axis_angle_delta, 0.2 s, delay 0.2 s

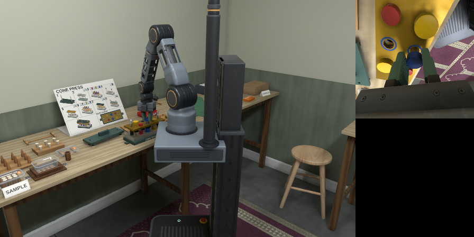R 259 -269 125, 0 0 -100, -96 28 0, 26. Base. Camera 59 1339 733, 1 -93 -35, -100 -1 -1

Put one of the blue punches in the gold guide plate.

position: 0.0 0.0 -1.0; gripper: 0.0
base: 0.0 0.0 0.0
